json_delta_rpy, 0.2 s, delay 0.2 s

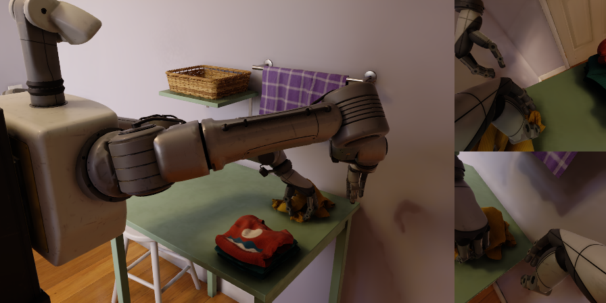R 776 -360 104, 0 1 -100, 90 43 0, 25, tips 15 30 134, 24 72 135, 7 72 135, -11 72 131. L 698 -223 24, 0 0 -100, -32 95 0, 28, tips 15 -29 134, 25 -73 136, 7 -73 136, -11 -73 131. Base. Camera -283 -734 662, 72 59 -36, 64 -77 0

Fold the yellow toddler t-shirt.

{"right": {"grip": 0.25}, "left": {"position": {"x": -0.3, "y": 0.2, "z": -1.4}}}
